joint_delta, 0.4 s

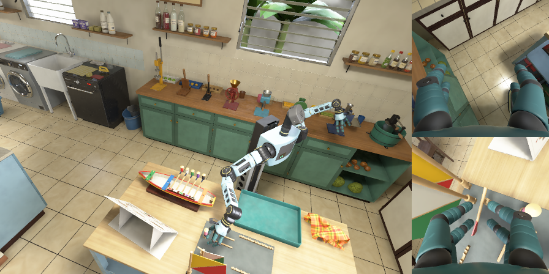R joints -31 63 51 79 -149 81 4, 270 -806 152, -1 -61 -79, -81 47 -36, 24, tips 18 -20 131, 19 20 131, -19 20 131, -19 -20 131. L joints 100 132 -57 104 -75 93 -111, 231 613 396, 62 10 -78, 7 -99 -7, 112, tips 19 66 131, 19 -66 131, -19 -66 131, -19 66 131. Torso joints 702. Base. Camera 652 -1250 1358, -60 51 -62, 59 80 8

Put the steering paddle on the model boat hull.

R550564342441544469707500 L499499502499500501500500
